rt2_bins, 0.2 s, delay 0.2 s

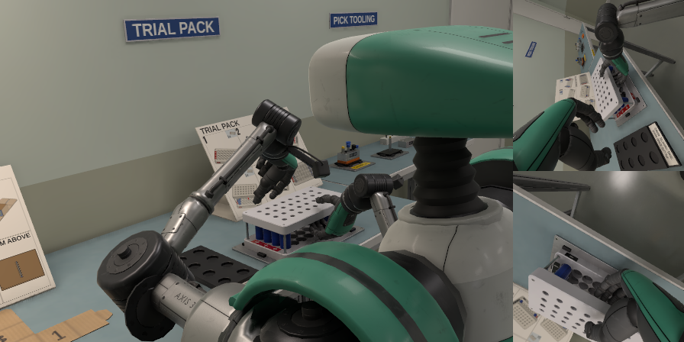R 565 -420 91, 98 -20 -6, -6 1 -100, 41, tips 15 19 124, 21 75 125, 4 75 125, -13 75 121, -28 78 109. L 511 -174 216, 55 12 -83, -22 97 0, 32, tips 15 -24 124, 24 -71 126, 6 -70 125, -10 -41 66, -21 -39 60. Base. Camera -151 480 529, 69 -67 -27, -70 -71 -6

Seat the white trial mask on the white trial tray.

0 109 122 143 99 130 130 69 128 126 128 128 130 128 128 131 128 128 130 128 128 130 128 128 128 128 128 128 128 169 128 128 128 128 128 128 128 128 128 128 128 128 128 128 128 128 128 128
